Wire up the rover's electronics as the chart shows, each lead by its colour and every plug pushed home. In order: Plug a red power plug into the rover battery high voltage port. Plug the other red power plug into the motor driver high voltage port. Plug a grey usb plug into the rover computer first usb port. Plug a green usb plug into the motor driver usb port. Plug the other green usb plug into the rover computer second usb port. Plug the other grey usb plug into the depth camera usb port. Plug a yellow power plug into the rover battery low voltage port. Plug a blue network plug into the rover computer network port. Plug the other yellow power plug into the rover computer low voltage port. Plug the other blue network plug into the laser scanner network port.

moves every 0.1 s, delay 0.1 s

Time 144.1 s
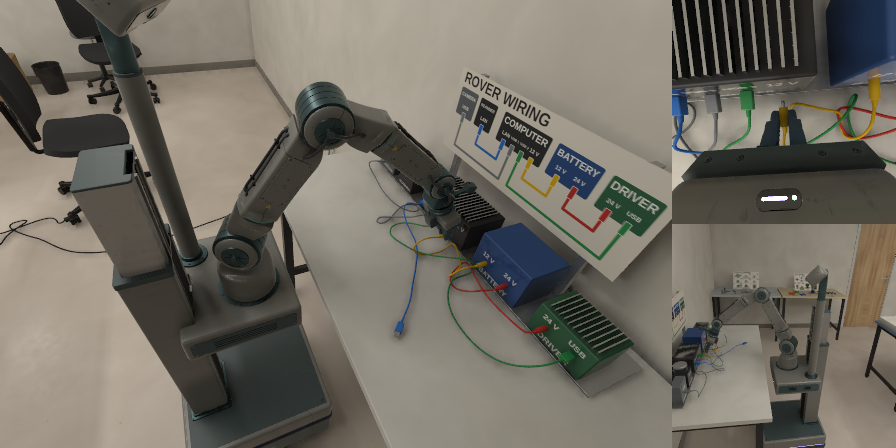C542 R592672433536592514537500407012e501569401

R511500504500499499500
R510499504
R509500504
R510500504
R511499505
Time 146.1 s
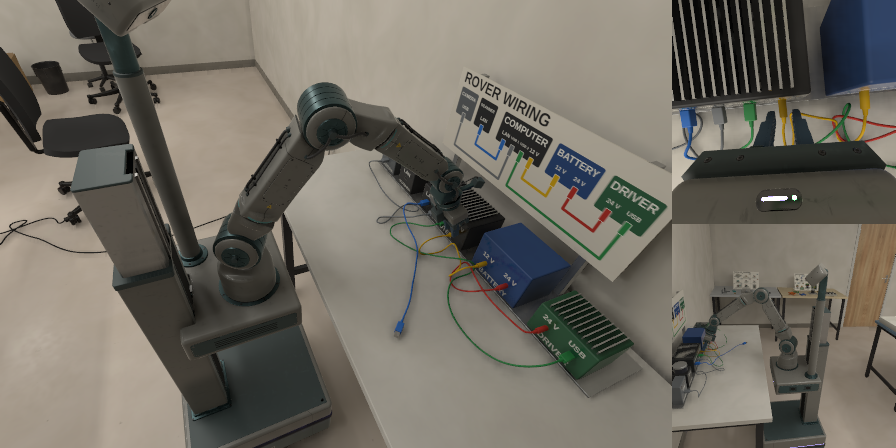C542 R592665431538592513528502404024e497567401

R475492466506534501500
R475496464507536500500
R475499463507536500500
R475499464507535499500
R476501464506535498500
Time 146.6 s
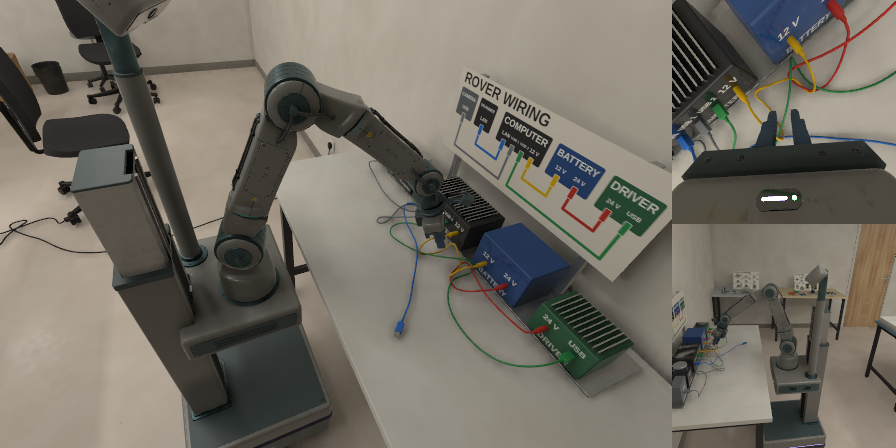C542 R579663413542591499468514406020e482560404

R476502464506536497500
R475503463505536496500
R474503463505536496500
R474503463504535495500
R475503463504536494500
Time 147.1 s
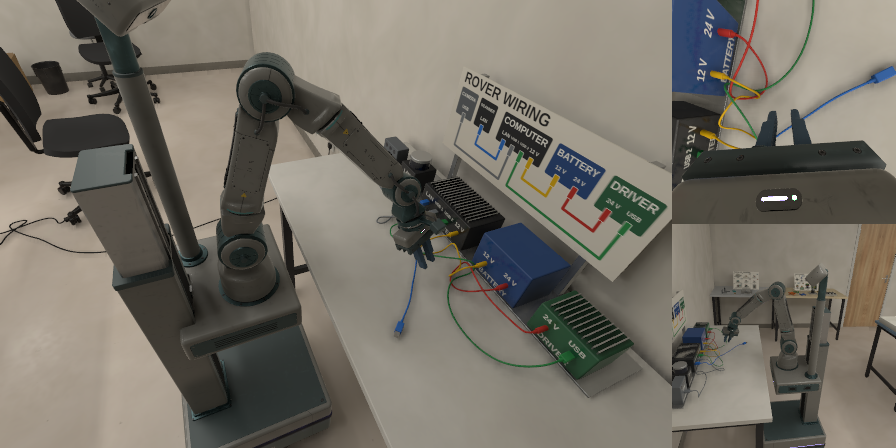C542 R566664395542589481421526444020e472557405

R474504463503536494500
R474505463502536494500
R474507464501536493500
R475509465500536493500
R475513466499536493500
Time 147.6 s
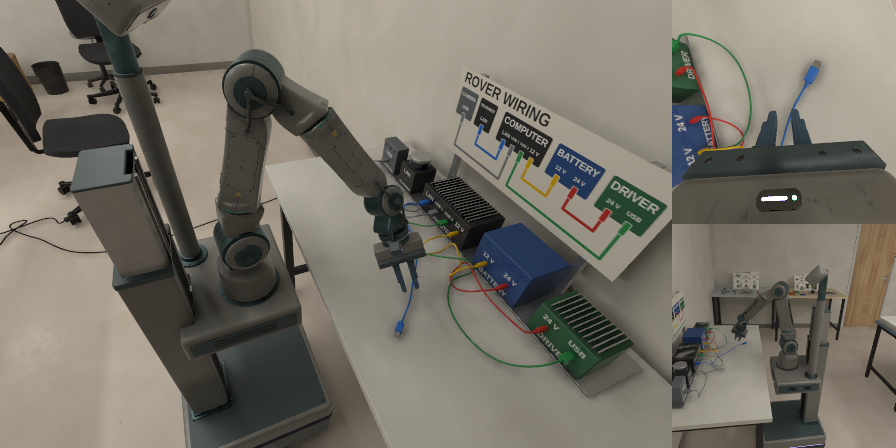C542 R552668376534585459407538501020e469557405

R476515468499535494500
R479515474499529495500
R485511481498521496500
R491506489498512498500
hold
